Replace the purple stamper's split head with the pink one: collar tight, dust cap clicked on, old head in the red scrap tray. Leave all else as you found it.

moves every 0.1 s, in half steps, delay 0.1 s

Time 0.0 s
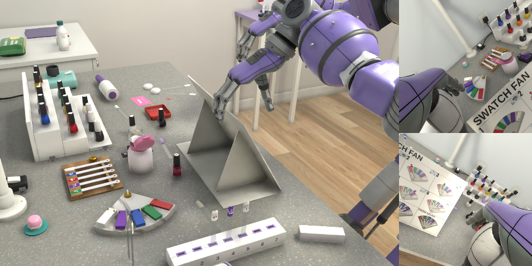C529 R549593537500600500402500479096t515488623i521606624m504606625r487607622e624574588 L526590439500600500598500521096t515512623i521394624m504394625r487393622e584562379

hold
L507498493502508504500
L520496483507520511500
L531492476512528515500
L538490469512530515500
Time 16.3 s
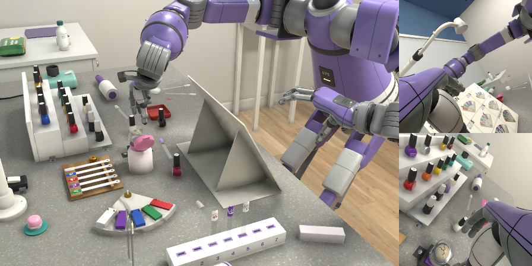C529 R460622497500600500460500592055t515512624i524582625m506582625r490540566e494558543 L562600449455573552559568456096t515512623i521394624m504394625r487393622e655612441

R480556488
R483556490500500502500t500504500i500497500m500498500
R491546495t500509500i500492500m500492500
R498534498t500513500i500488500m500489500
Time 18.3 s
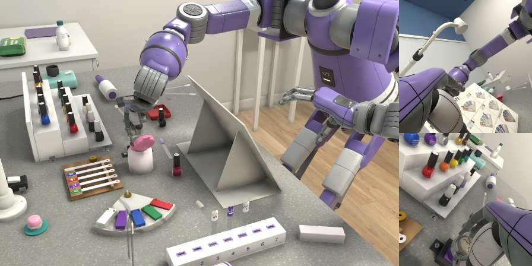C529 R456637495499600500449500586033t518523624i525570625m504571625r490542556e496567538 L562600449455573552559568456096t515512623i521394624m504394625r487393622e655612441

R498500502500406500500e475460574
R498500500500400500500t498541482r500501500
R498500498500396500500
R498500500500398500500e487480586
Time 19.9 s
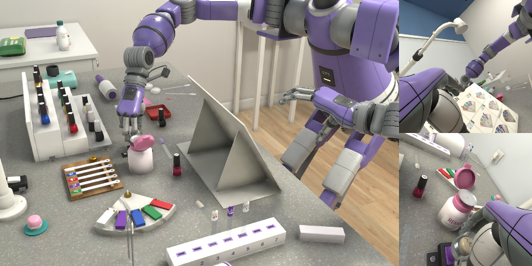C529 R456637495499600500480500402033t514522624i525570625m506572625r490543556e489563582 L562600449455573552559568456096t515512623i521394624m504394625r487393622e655612441

R498502500500534500500t500499500i500501500m500501500
R500502500500552500500t500499500i500502500m500502500e500476498
R500500500500558500500t500499500i500502500m500502500e500496502
R500500500500560498500t500493500i499507500m500507500r500499503
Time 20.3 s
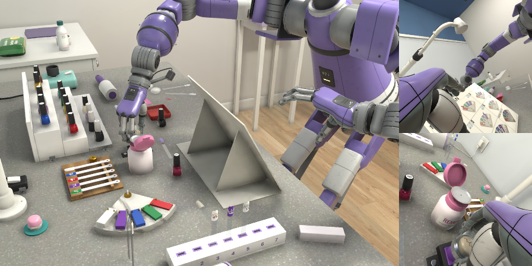C529 R456638495499600501455500411039t514520624i526573625m506574625r490543556e489560581 L562601449455573552559568456096t515512623i521394624m504394625r487393622e655612440

R498498500498572500500t501494500r500498506
R500500498498582502500t501496500i499504500m500503500r500497507
R500498498498590502500t501500500i499500500m500499500r500498506e496504452
R500498498500598500500r500499504
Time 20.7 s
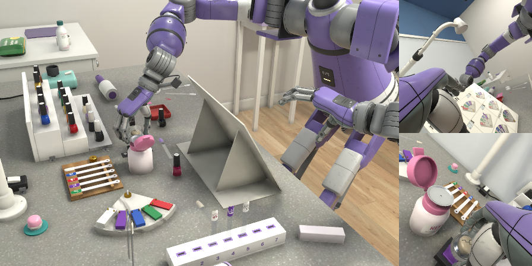C529 R456637495500600500419500441050t515514624i525579625m506580625r490541562e489562579 L562600449455573552559568456096t515512623i521394624m504394625r487393622e655612441

R498498498500600500500
R500502500500600500500e503512415
R500500500502598500500r500500501
R502500500502600500500
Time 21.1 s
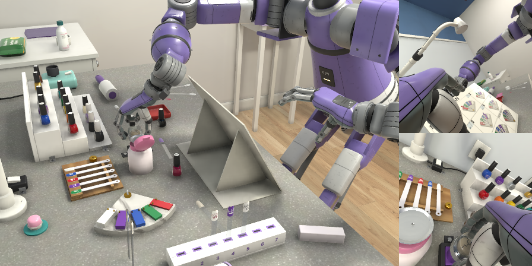C529 R455637495500600499401500510048t515515624i524578625m506578625r490540565e489564564 L562601449455573552559568456096t515512623i521394624m504394625r487393622e655612441

R502500500502600498500e521522411
R502502500500598498500i500499500
R504500498500586500500t500505500i500495500m500495500
R504502500502562500500
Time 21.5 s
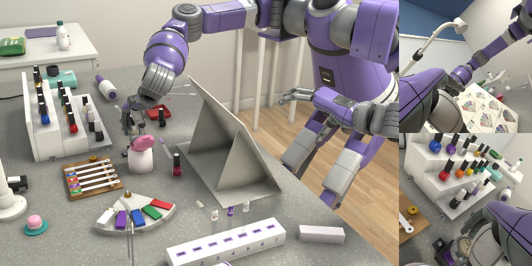C529 R455637495499600499440500580048t515515624i524578625m506578625r490540566e493569546 L562600449455573552559568456096t515512623i521394624m504394625r487393622e655612440

R502500500502538498500i500495500m500495500
R500500500500516498500t500504500i500495500m500495500
Rt501500500i500499500m500499500
Rt501517496i499492498m500493497r500500498
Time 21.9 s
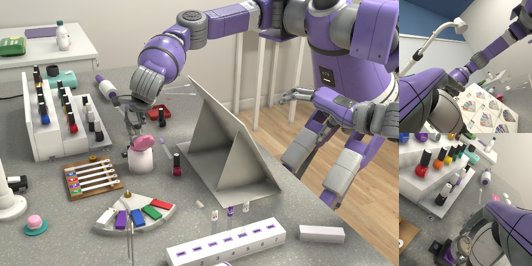C529 R456637495500600500461500592038t515519624i524572626m506572625r490540566e497572538 L562600449455573552559568456096t515512623i521394624m504394625r487393622e655612440

Rt503533490i498485496m500486495r500500497
R500500500500482502500t503535488i498484495m499484494
R500500500500456502500t503528492i498486497m499487496r500500497e482480536
R500500500500430500500t502525493m500487496r500500497
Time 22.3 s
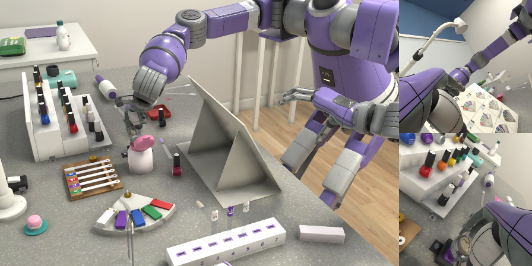C529 R456637495499600500452500588034t515522624i524571625m506571625r490540563e496572539 L562600449455573552559568456096t515512623i521394624m504394625r487393622e655612440

R498500502500410500500t502523494i498488497m501488497
R498500502500398500500t502521495m501490497r500500497e474470586
R500500500502396500500t501520495i499490497
R500500500502394500500t501520495i499491498m500491497r500501497
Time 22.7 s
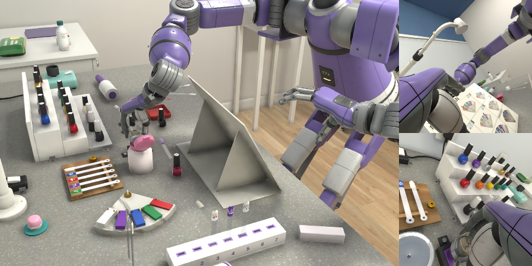C529 R456637495499600500407499537035t515521624i524570625m506571625r490540560e491566554 L562600449455573552559568456096t515512623i521394624m504394625r487393622e655612441

R500500502500396500500t501519495e491486592
R500500502500396498500t501518496r500501498
R498500500500394498500i499491498m499492497r500501499
R498500500498408500500t500517496r500501499e503494554
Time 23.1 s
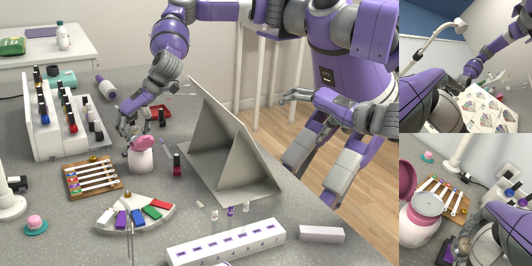C529 R456637495500600501408500461035t516521624i524571625m507571625r490541557e489562573 L562600449455573552559568456096t515512623i521394624m504394625r487393622e655612441

R500500502498428500500t500516497m500492498r500501499
R498500502498458500500t500508499i499496499m500496499
R496500500498488500500t501500500i499500500m501500500r500499501
R498502500500530498500t501499500i500501500m500501500r500499501
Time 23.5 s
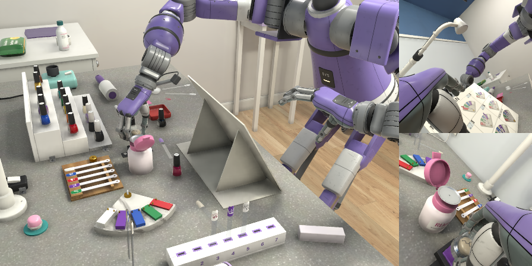C529 R456637495499600500434499425036t515521624i524571625m506572625r490542556e489561582 L562600449455573552559568456096t515512623i521394624m504394625r487393622e655613440

R500502500500574498500t500499500i500502500m500502500e496524470
R500500500500600500500t500498500i500502500m500502500
R498498498500606500500t500497500i500503500m500503500e497514430
R498500498500606500500t500496500i500505500m500504500r500499504
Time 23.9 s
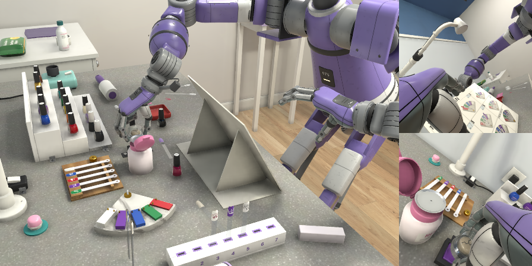C529 R456637495500600500404500471040t515519624i524574625m506574625r490542557e489565576 L562600449455573552559568456096t515512623i521394624m504394625r487393622e655612440

R500500498500606502500i500504500r500499505e506514406
R502500500502608502500r500499506e514510400
R502498498502610500500r500500505e521510397
R500500498500606500500r500500504
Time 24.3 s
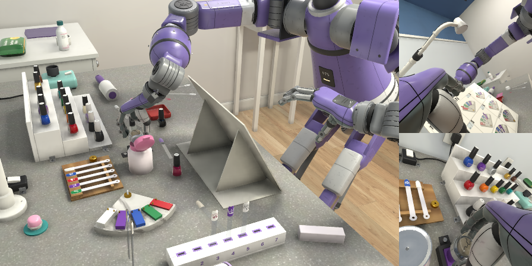C529 R456637495500600499413500548048t515515624i524578625m506578625r490540563e490567557 L562600449455573552559568456096t515512623i521394624m504394625r487393622e655612440

R500500500500606500500t500501500
R502500500502590500500t500505500i500495500m500495500
R504500500502568500500
R502500500500538500500t500505500i500495500m500495500
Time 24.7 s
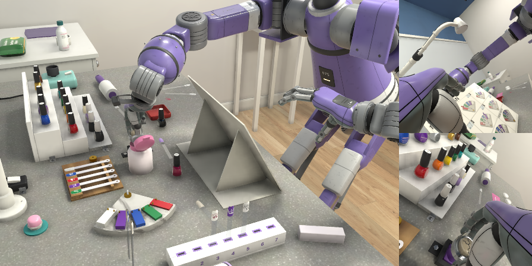C529 R456637495500600499461500592046t515516624i524577625m506577625r490540566e497573538 L562600449455573552559568456096t515512623i521394624m504394625r487393622e655612441

R500500500500516500500t500504500i500495500m500495500
Rt499500500
Rt500505499i499498499m500498499
Rt501513498i499496499m500496498r500500497
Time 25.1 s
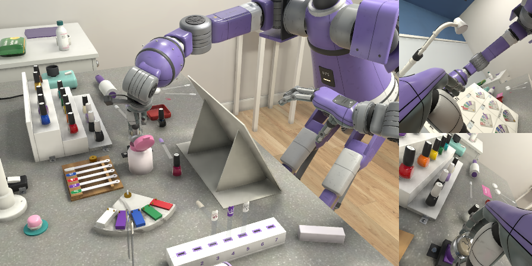C529 R456637495500600500477500597037t515519624i524571625m506571625r490540566e500574533 L562600449455573552559568456096t515512623i521394624m504394625r487393622e655612441

Rt502518496i499494499m500494498
R500500500500480500500i499493499r500500497e488488518
R498500500500454500500t501517496i499491498m500491498r500500497
R498500502500430500500i499490498
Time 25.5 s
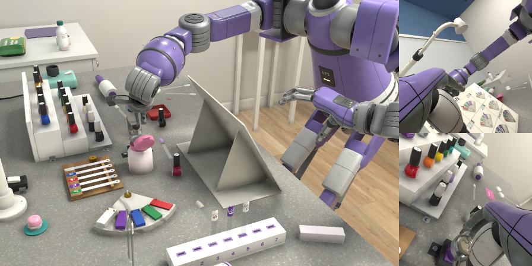C529 R456637495500600500467500594035t516522624i524572625m506572625r490540562e499573534 L562600449455573552559568456096t515512623i521394624m504394625r487393622e655612441

R500500500500416500500r500500497
R500500500500410500500r500501497e471472576
R500500500500408500500
R500500502500408500500
